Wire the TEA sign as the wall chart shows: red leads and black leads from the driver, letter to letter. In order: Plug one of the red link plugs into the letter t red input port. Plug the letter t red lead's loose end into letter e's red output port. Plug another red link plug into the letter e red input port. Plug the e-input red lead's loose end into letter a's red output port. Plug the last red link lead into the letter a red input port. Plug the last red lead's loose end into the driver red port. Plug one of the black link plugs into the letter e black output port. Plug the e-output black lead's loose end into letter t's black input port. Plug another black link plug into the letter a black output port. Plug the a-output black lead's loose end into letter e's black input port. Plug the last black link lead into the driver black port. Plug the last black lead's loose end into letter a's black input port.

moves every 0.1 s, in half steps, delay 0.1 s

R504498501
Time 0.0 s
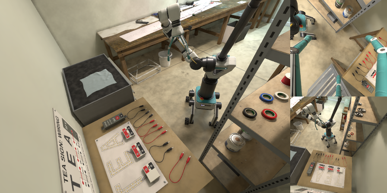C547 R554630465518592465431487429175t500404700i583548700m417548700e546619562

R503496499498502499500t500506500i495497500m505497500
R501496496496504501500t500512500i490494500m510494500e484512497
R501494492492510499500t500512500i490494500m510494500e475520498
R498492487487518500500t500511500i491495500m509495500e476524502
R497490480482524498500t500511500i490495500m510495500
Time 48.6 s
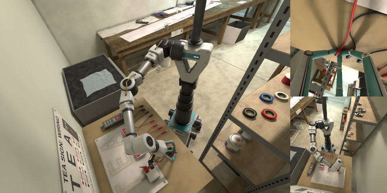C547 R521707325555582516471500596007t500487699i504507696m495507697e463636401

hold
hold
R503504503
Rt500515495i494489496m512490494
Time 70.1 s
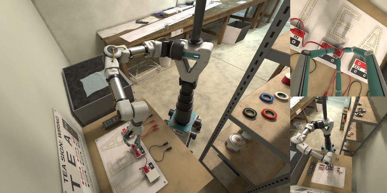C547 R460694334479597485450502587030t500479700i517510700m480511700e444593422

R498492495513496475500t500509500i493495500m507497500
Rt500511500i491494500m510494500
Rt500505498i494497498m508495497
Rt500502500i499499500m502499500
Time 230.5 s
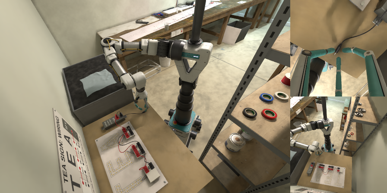C547 R477700408500600500443500582026t500480700i517510699m483510699e427601476

R506510502488500517500
R506514502486500521500
R506520502490500517500
R506526502
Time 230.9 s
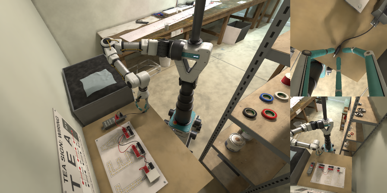C547 R477702408490599493443500583026t500480700i517510699m483510699e427601474

R504524501
R502520501497500501500
R502510501
hold
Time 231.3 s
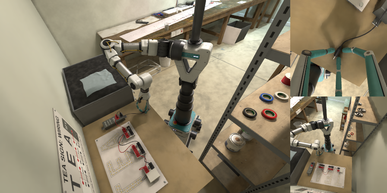C547 R477706408487599491444500583026t500480700i517510699m484510699e427602471

hold
Rm499500501
Rt500506500i496497500m502498501
hold
Rt500506500i496497500m503498501
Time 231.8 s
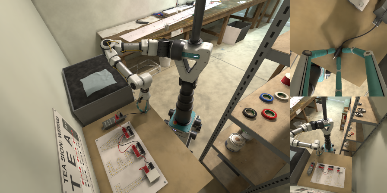C547 R477706408487599491444500583021t500484700i515509699m485509699e427602472

Rt500501500i496497500m503498501
Rt500503499i498499499m501499500
Rt500507497i493496497m506496498
Rt500513495i489493495m511493495
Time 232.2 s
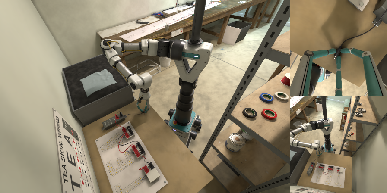C547 R477706408487599491444500583017t500485700i512507699m486508699e427602472

Rt500514495i487491494m514491494
R500500500506500494500i490491496m510490496
R499502497515500482500i493490497m504491498
R493502495521500471500t500512496i495490497m502491498
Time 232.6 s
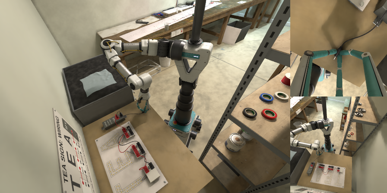C547 R477707408489599493444500583008t500487699i506507697m494507697e427602472

R491504495525500464500i492492496m507493497e497510520
R492504493526500463500
R492506493527500461500
R492506493527500461500
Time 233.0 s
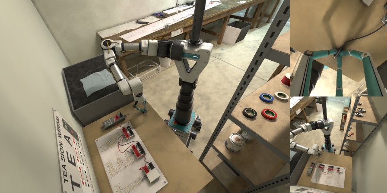C547 R476707408510599507443499582007t500487699i504507696m494507697e427603474

R491506495527502461500
R493508495526500463500
R493508495526500463500
R493508495526500463500
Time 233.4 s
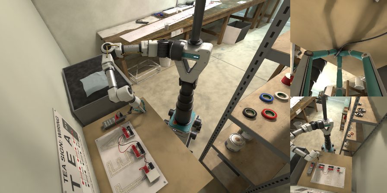C547 R476707407532592522444500583007t500487699i503507696m494507697e426607471

R493510495526500463500i495490497
R495508496522500469500
R499506497513500481500
hold
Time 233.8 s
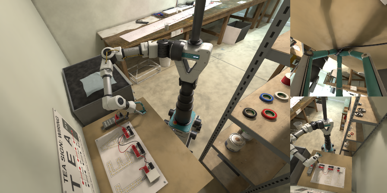C547 R476707407550579535444500583007t500487699i503507696m494507697e427613464

hold
hold
R504500501t500515495i494488496m509491495
R504496501t500516494i492486495m511490494
R504490501496502505500m512490494
